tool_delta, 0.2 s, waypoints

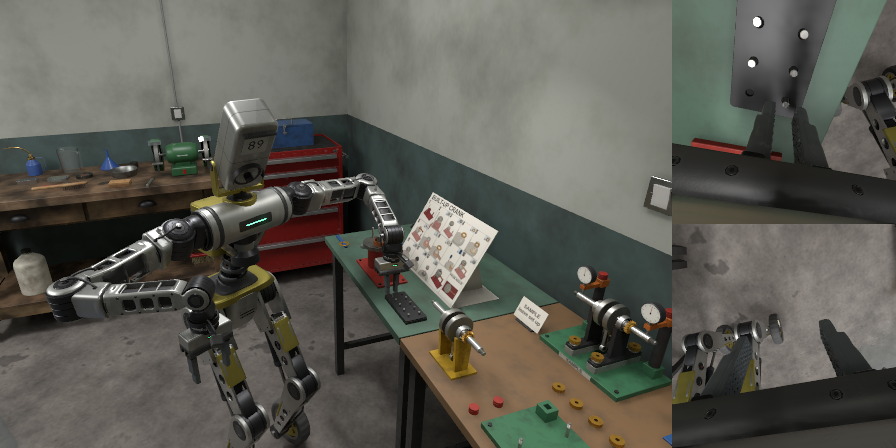R -308 718 843, 0 100 0, -69 0 -73, 70. L 177 810 1342, 0 100 0, -95 0 -31, 19. Base. Camera 850, -1 39 92, 100 2 0

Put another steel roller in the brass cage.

L500500507500500500501 B500500500
